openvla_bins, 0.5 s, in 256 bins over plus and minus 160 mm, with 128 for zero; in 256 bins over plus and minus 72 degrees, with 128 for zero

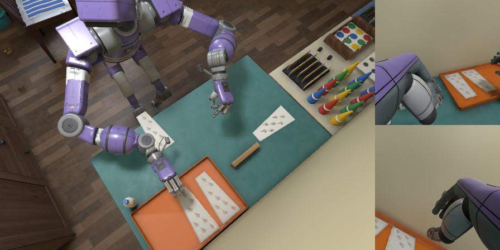R -33 249 864, 44 84 32, 34 17 -93, 27, tips 15 26 125, 21 67 125, 4 68 125, -13 68 121. L 112 -43 908, -28 78 56, -57 -61 56, 0, tips 21 -44 80, 18 -48 124, 7 -44 74, -10 -40 66. Base. Camera 1021, 1 -36 -93

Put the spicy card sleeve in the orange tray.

122 60 111 113 137 123 71 128 128 128 128 128 128 128 128 128 128 128 128 128 128 128 128 128 128 0 128 128 128 128 128 128 128 128 128 128 128 128 128 128 128
